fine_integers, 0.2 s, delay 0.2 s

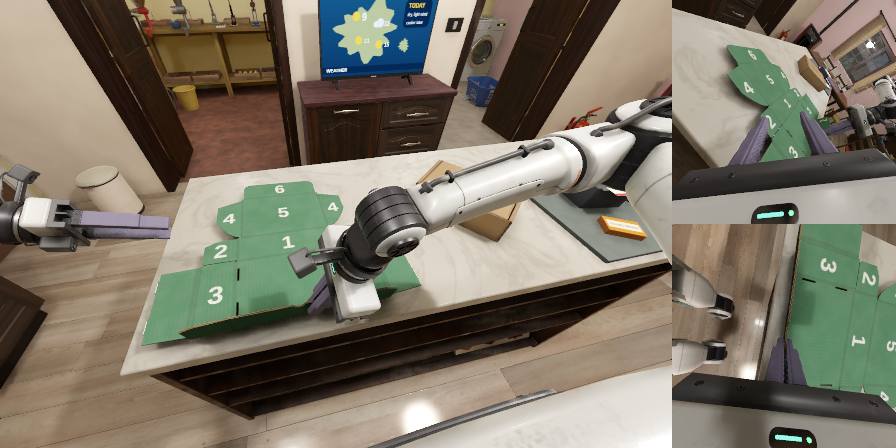R 356 -33 920, 17 34 -92, 98 -1 17, 3. L 559 238 987, 11 -91 -41, -46 -41 79, 60. Base. Head -14 46. Camera 148 -20 1345, 68 -17 -72, -25 -97 0
35585,-3261,92001,-20731,-21229,-5564,272,55928,23821,98721,19752,-4140,4151,5963,0,0,0,-2479,7996

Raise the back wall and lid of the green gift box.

35486,-4629,94915,-19587,-19936,-7291,0,55926,23208,98597,19689,-4364,4021,5963,-7,-21,-6,-2450,7993
